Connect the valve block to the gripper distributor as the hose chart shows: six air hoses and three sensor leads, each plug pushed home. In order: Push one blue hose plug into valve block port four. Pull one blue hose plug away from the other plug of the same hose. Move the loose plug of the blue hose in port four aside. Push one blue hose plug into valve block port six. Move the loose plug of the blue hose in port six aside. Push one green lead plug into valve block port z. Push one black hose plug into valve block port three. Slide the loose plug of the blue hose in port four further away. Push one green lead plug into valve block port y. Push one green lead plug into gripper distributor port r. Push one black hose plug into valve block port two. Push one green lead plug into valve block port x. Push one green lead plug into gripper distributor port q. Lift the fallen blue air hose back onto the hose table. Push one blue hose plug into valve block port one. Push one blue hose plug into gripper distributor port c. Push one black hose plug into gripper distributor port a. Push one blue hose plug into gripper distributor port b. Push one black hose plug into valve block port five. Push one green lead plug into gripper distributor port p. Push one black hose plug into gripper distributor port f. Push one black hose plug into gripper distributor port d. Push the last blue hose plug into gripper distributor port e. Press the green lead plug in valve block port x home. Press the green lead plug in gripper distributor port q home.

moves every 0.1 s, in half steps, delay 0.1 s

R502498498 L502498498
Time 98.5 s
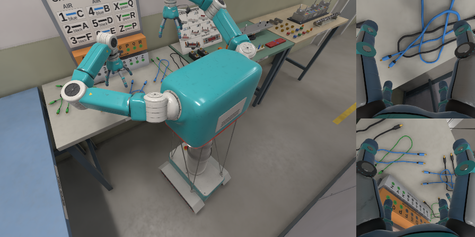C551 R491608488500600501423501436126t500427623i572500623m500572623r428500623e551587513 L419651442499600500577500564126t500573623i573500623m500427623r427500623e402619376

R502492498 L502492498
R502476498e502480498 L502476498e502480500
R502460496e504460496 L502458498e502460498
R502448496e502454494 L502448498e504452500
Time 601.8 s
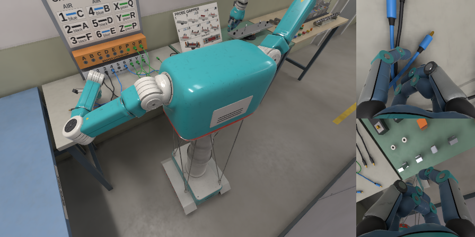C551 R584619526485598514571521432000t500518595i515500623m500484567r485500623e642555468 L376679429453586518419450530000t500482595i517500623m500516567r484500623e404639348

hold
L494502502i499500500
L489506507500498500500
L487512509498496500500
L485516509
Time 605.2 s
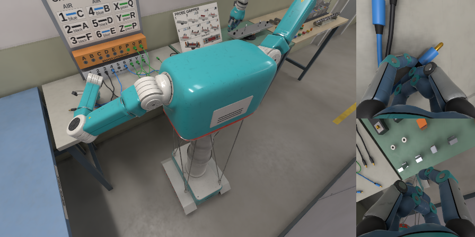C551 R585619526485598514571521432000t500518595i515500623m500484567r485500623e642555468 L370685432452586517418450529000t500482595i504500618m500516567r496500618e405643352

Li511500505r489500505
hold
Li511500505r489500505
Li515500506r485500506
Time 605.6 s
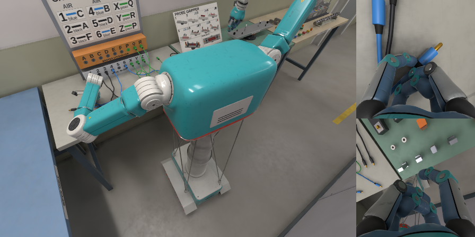C551 R585619526485598514571521432000t500518595i515500623m500484566r485500623e642555468 L370685432452586517419449529000t500482595i507500620m500516567r493500620e405643352

Li516500506r484500506
Li516500506r484500506
Li516500505r484500505
Li516500505r484500505
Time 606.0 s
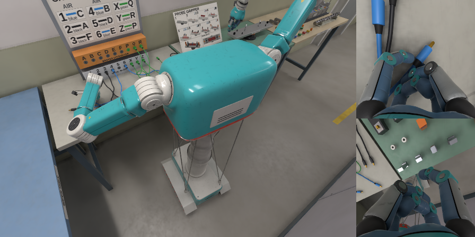C551 R585619526485598514571521432000t500518595i515500623m500484567r485500623e642555468 L370684432452586517419449528000t500482595i513500622m500516567r487500622e405642352

hold
hold
L502512496
L504510494498498496500
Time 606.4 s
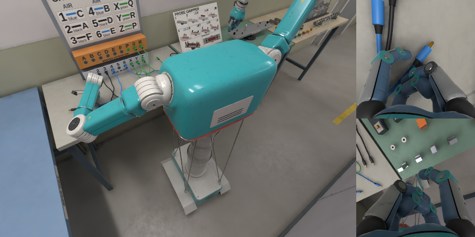C551 R585620526485598514571521432000t500518595i515500623m500484567r485500623e642555468 L370684432452586517419449528000t500482595i518500623m500516567r481500623e405642352

L508502493
L513492493
L517488491i492500498r509500498
L519484490i487500497r514500496
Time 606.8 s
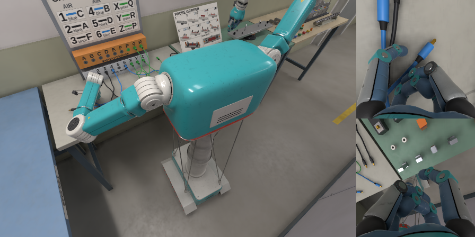C551 R584620526485598514571521432000t500518595i515500623m500484567r485500623e642555468 L373683431453587516418451528000t500482595i525500626m500516567r475500626e405642351

L517486493i488500497
L512490495i496500499
Lr503500499
Li501500500
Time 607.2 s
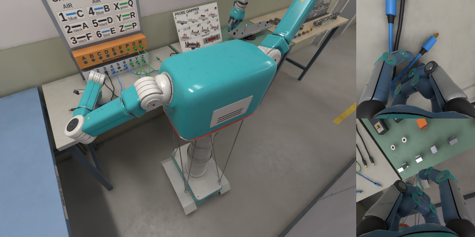C551 R584619526485598514571521432000t500518595i515500623m500484567r485500623e642555468 L375681430453587516418451528000t500482595i514500623m500516567r488500622e405641350

Li504500500
Lr495500501
Lr494500501
Lr494500501
hold
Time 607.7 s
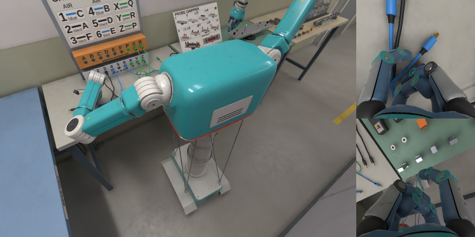C551 R585619526485598514571521432000t500518595i515500623m500484567r485500623e642555468 L375681430453587516418451528000t500482595i518500623m500516567r484500623e405641350

hold
hold
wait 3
L494498502
L488498505500502500500
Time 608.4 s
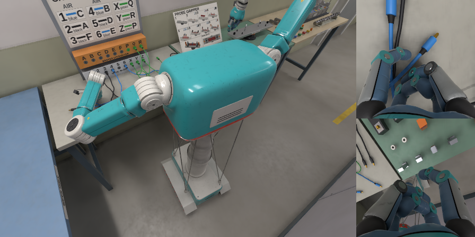C551 R585619526485598514571521432000t500518595i515500623m500484567r485500623e642555468 L375681430453587516418451528000t500482595i518500623m500516567r482500623e405641350

L485498507500504500500
L481498508500504500500
L481500508502504502500
L481500508502506502500
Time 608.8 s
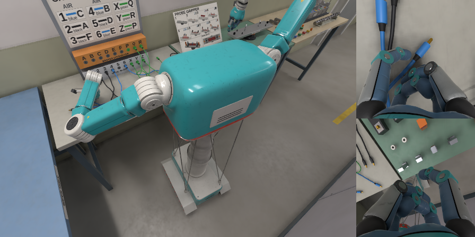C551 R585619526485598514571521432000t500518595i515500623m500484567r485500623e642555468 L371681432454587517418451530000t500482595i518500623m500516567r482500623e404641351

L481502508
L481504508500504500500
L487512507
L492516505
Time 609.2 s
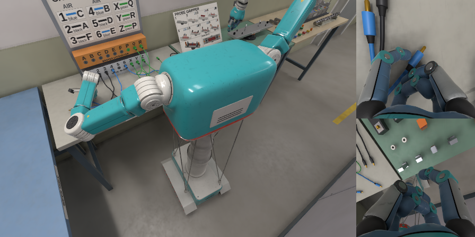C551 R585619526485598514571521432000t500518595i515500623m500484567r485500623e642555468 L367683434454587519420450533000t500482595i518500623m500516567r482500623e404641353

L494516502
L496512500
L498512500i502500501
L498512500i503500502r498500501
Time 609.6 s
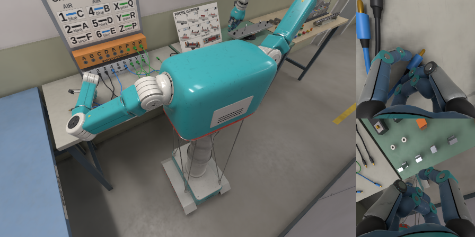C551 R585619526485598514571521432000t500518595i515500623m500484566r485500623e642555468 L366684435453586519420449533000t500482595i517500622m500516567r483500622e404641354

Li505500503r497500502
Lr495500503
Li493500500r507500500
Lr507500500
Li493500500r507500500
Li496500500r507500499
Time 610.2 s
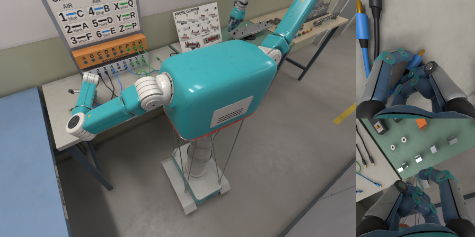C551 R585620526485598514571521432000t500518595i515500623m500484567r485500623e642555468 L366684435453586519420449533000t500482595i513500622m500516567r487500623e404641354

Li496500500r507500499
L500514496r508500499
hold
hold
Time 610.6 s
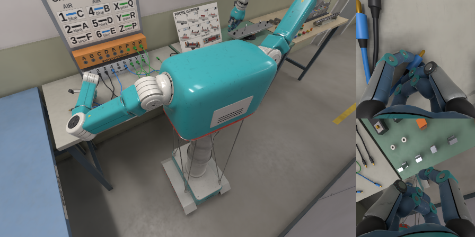C551 R585620526485598514571521432000t500518595i515500623m500484566r485500623e642555468 L366684435453586520420449532000t500482595i513500623m500516567r489500624e404641354

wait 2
Li492500498r508500495
Li485500492r512500493
hold
Li487500492
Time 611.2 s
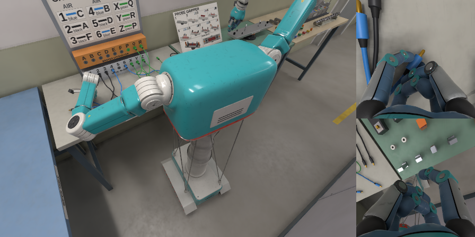C551 R585619526485598514571521432000t500518595i515500623m500484567r485500623e642555468 L366684435453586520420449532000t500482595i512500623m500516567r489500624e404641354

Li488500494
Li488500494
hold
hold
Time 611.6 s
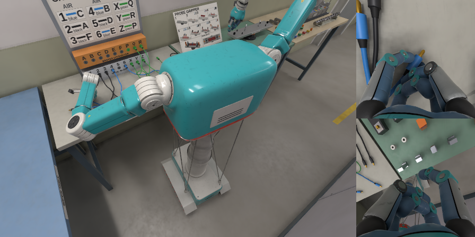C551 R585620526485598514571521432000t500518595i515500623m500484567r485500623e642555468 L366684435453586520420449532000t500482595i512500623m500516567r490500623e404641354

Lr511500495
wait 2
L502508494
L506502494
L511492491
L515482491i487500493
L511478493r512500494
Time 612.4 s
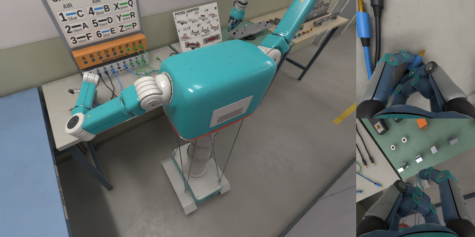C551 R584620526485598514571521432000t500518595i515500623m500484567r485500623e642555468 L367684434454587519420450533000t500482595i512500623m500516567r489500624e404641353

L508484495
L506490498
hold
hold
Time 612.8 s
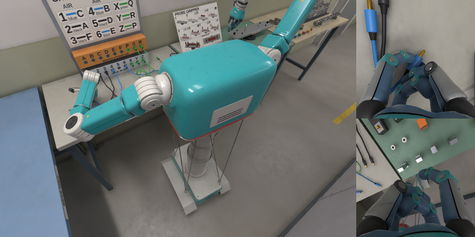C551 R584619526485598514571521432000t500518595i515500623m500484567r485500623e642555468 L369681433454587519420450533000t500482595i511500623m500516567r489500624e404640352

hold
L500490498
L500480496
L505462488500502500500
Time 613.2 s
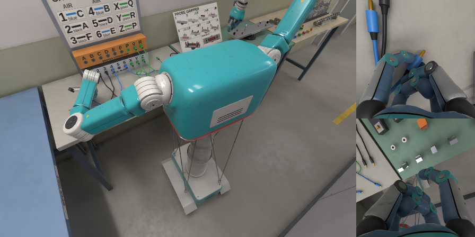C551 R584619526485598514571521432000t500518595i515500623m500484567r485500623e642555468 L369679433454587519420450533000t500482595i511500623m500516567r489500624e403639352

L510448471500504500500
L518460442500506500500
L526480418500508500500
L529498409500510500500
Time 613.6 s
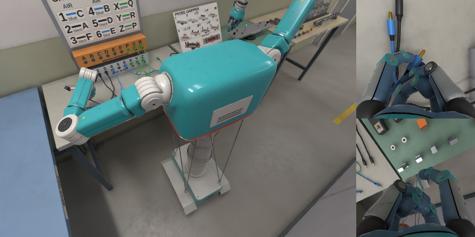C551 R584620526485598514571521432000t500518595i515500623m500484566r485500623e642555468 L372671424454587521421450536000t500482595i511500623m500516567r489500624e403633344

L528512416500508500500e537484409
L520530446500506500500e532506443
L508544477
L502542494
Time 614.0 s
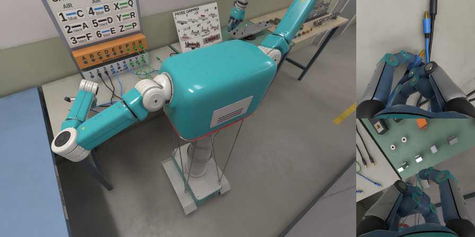C551 R585619526485598514571521432000t500518595i515500623m500484567r485500623e642555468 L377677410456586524424450540000t500482595i511500623m500516567r489500624e410631326

L500534498
L502524498
L502516498
L500506500
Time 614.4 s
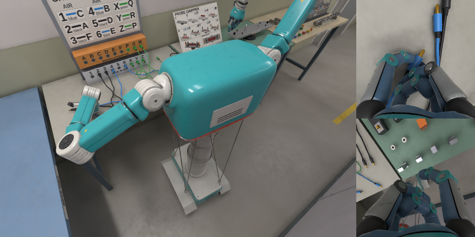C551 R585619526485598514571521432000t500518595i515500623m500484567r485500623e642555468 L377683410456587523424450540000t500482595i511500623m500516567r489500624e411633326

L500500500
hold
hold
Li501500499r498500500
Li507500500r496500500
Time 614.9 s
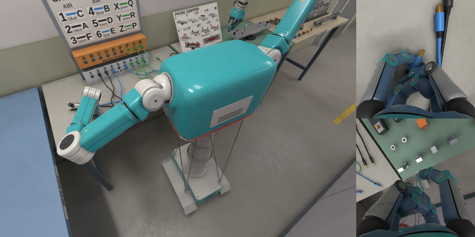C551 R585619526485598514571521432000t500518595i515500623m500484567r485500623e642555468 L377684410456587523423450540000t500482595i511500623m500516567r489500624e412634326

Lr496500500
Li507500500
Li501500500r499500499
Li498500500
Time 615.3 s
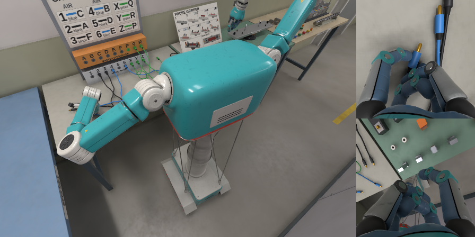C551 R585619526485598514571521432000t500518595i515500623m500484567r485500623e642555468 L377684410456587523423450540000t500482595i518500622m500516567r485500624e412634326

Li497500501
hold
hold
hold
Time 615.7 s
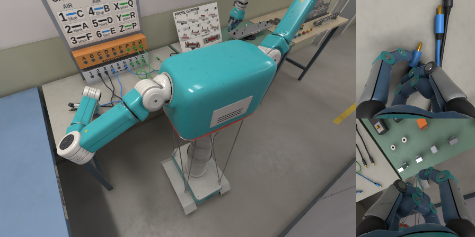C551 R585619526485598514571521432000t500518595i515500623m500484567r485500623e642555468 L377684410456587523423450540000t500482595i516500623m500516567r485500623e412634326

hold
hold
L498492500
L494482502500498500500
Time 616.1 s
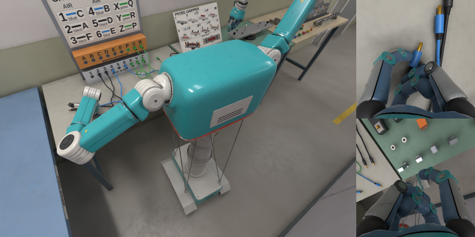C551 R585619526485598514571521432000t500518595i515500623m500484567r485500623e642555468 L377684410456587523424450540000t500482595i516500623m500516567r485500623e412634326

L480468506500490498500
L463460509500478494500
L445464514498468494500
L433476519498462496500
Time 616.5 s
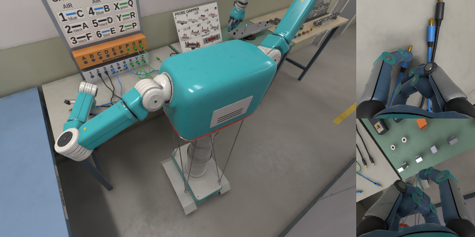C551 R585619526485598514571521432000t500518595i515500623m500484566r485500623e642555468 L371677411455588518418452531000t500482595i515500623m500516567r485500623e407632332

L429490520498464498500
L435500519500468500500
L451502514500474500500
L467502509500484500500
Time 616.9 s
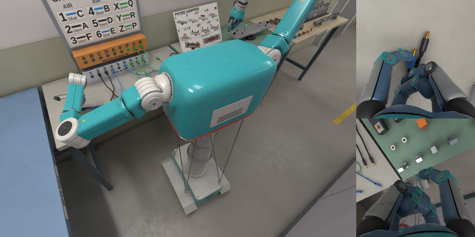C551 R585619526485598514571521432000t500518595i515500623m500484567r485500623e642555468 L356676415454588505412453509000t500482595i515500623m500516567r485500623e403635345

L482500505500492500500
L496498500
hold
hold
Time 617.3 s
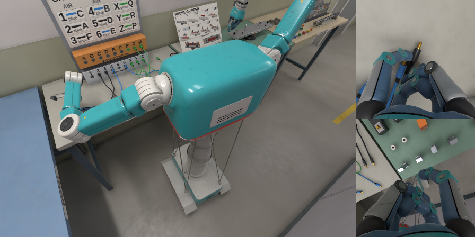C551 R584619526485598514571521432000t500518595i515500623m500484567r485500623e642555468 L353676416454589502411454504000t500482595i515500623m500516567r485500623e403635347

L494502502500494502500
L486506505500486502500
L477514508500478500500
L469518508500472500500
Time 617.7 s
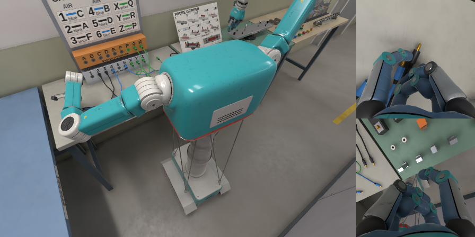C551 R585619526485598514571521432000t500518595i515500623m500484567r485500623e642555468 L351677416453588499412453498000t500482595i515500623m500516567r485500623e402637351

L475522508498476502500
L480522506498486502500
L487518511500498500500
L494512521500510500500
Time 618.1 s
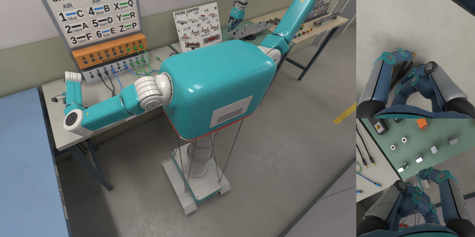C551 R585620526485598514571521432000t500518595i515500623m500484567r485500623e642555468 L345683418453588492413453485000t500482595i515500623m500516567r485500623e402639358

L496504528500518502500
L498500530500520502500
L501498534502522500500
L504494532502522500500i499500500
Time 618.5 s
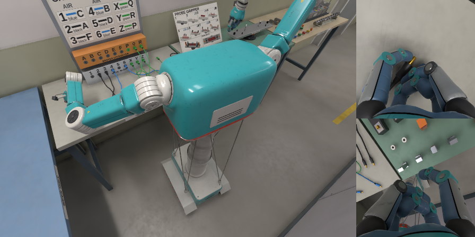C551 R585619526485598514571521432000t500518595i515500623m500484566r485500623e642555468 L344684424452588498412452496000t500482595i515500623m500516567r485500623e402639361

L509478517
L518462503500500500500
L537466489500490500500
L557478482500484502500
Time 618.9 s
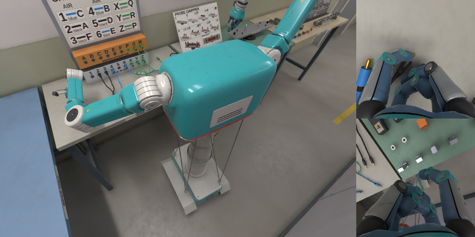C551 R585619526485598514571521432000t500518595i515500623m500484567r485500623e642555468 L348679427452588501412452501000t500482595i514500623m500516567r485500623e401638360

L569486479500482502500i501500500
L571488480500482502500e498488478
L571490480498482502500e490470481
L567488481498484502500e489466487
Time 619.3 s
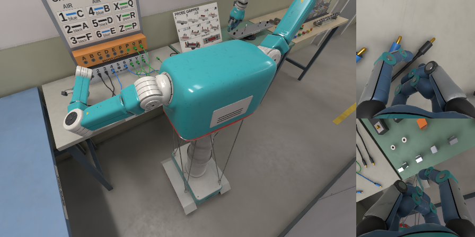C551 R585619526485598514571521432000t500518595i515500623m500484567r485500623e642555468 L361677424451587496413451491000t500482595i515500623m500516567r485500623e402637356

L553492484500486500500e491472491
L537494489500490500500e492476497
L520496494e496488500
Le498494500
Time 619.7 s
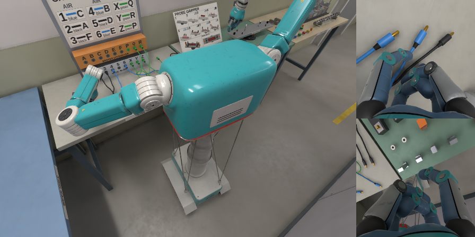C551 R585620526485598514571521432000t500518595i515500623m500484566r485500623e642555468 L372675420450586490416449483000t500482595i515500623m500516567r485500623e400631354

hold
hold
L496502498500496500500
L492506497500494500500
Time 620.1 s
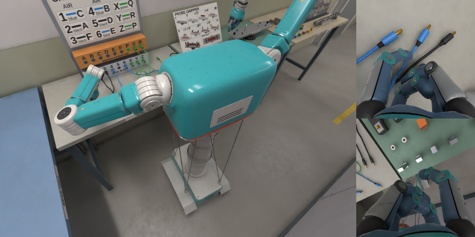C551 R585620526485598514571521432000t500518595i515500623m500484567r485500623e642555468 L373675420451586490415450482000t500482595i515500623m500516567r485500623e399630354

L488510495500494500500
L486514495500492500500
L484514495500490500500
L486514495500490500500
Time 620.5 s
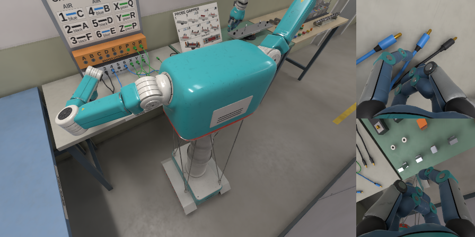C551 R585619526485598514571521432000t500518595i515500623m500484566r485500623e642555468 L370678419452586487417450477000t500482595i515500623m500516567r485500623e400632355

L486514495500492500500
L486514495500494500500
L490516495
L492518497
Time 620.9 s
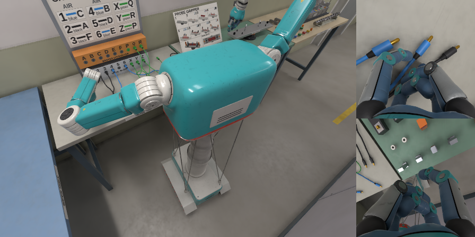C551 R585619526485598514571521432000t500518595i515500623m500484567r485500623e642555468 L367682418452587484418450473000t500482595i515500623m500516567r485500623e400633355

L494516496
L496512496
L498510496
Li501500501r499500501
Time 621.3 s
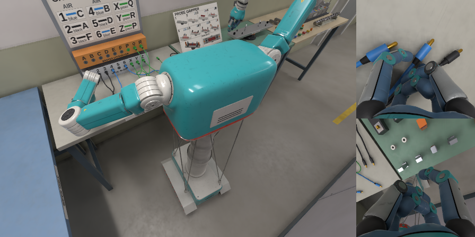C551 R585619526485598514571521432000t500518595i515500623m500484567r485500623e642555468 L366684418452586484418450472000t500482595i515500623m500516567r486500623e401634355

Li501500502r498500502
Li502500503r497500503
Li493500500r507500500
Li489500496r512500496
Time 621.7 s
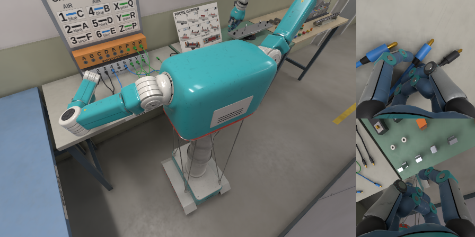C551 R585620526485598514571521432000t500518595i515500623m500484567r485500623e642555468 L366684418452586484418449472000t500482595i514500623m500516567r486500623e400634355

Lr511500495
Li496500498r503500498
Li498499500r501499500
Li500499501r500499501
Li501499501r499499501
hold
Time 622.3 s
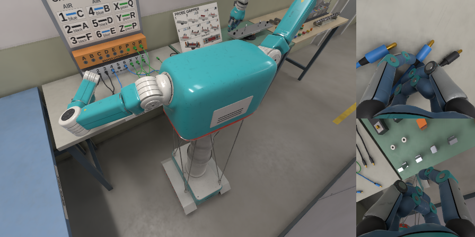C551 R585620526485598514571521432000t500518595i515500623m500484567r485500623e642555468 L365684418452586484418449472000t500482595i509500622m500516567r491500622e401634355

hold
hold
Li492500497r507500498
Li486500491r514500491
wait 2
Li487500492r513500492
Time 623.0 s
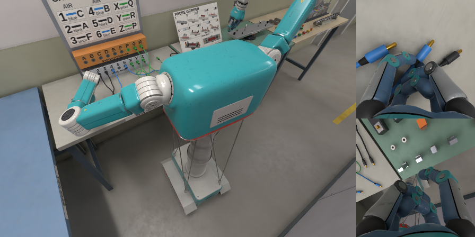C551 R585620526485598514571521432000t500518595i515500623m500484567r485500623e642555468 L365685418452586484418449472000t500482595i508500621m500516567r491500621e401634355

hold
Li488500493
Lr513500493
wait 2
L502498498
L502488500500504498500
L505472508500520500500
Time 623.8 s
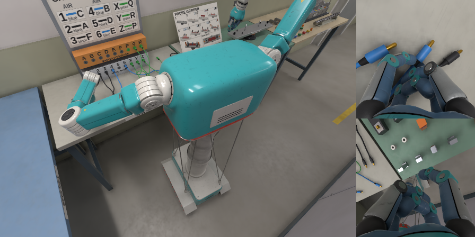C551 R585620526485598514571521432000t500518595i515500623m500484567r485500623e642555468 L365684418452586484418450472000t500482595i508500621m500516567r491500621e400634355

L507462515500538500500
L508460519500548500500i487500492r514500492
L508464521500550502500
L510470525502550502500
